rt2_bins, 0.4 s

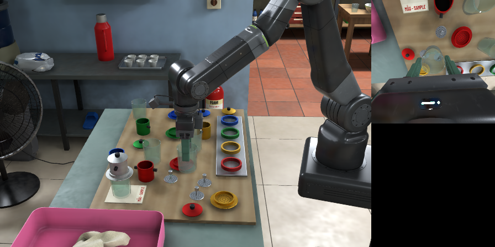R 481 270 139, 0 1 -100, 25 -97 -1, 59. Base. Camera 151 1195 748, 30 -83 -47, -95 -33 -2

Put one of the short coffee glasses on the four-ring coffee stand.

0 84 70 120 128 128 128 142 128 128 128
